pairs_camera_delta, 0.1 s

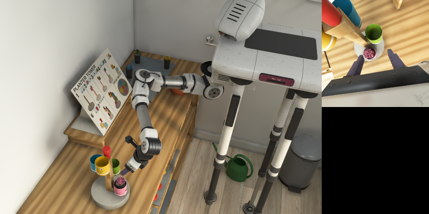R -144 263 1508, -48 48 73, 47 -57 68, 68. Base. Camera 2164, 4 -75 -66

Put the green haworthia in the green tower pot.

position x=+11 y=-53 z=+16 rotation rx=+0.3 ry=+0.7 rz=+1.5 | base forward=+0 left=+0 turn_left=+0.0
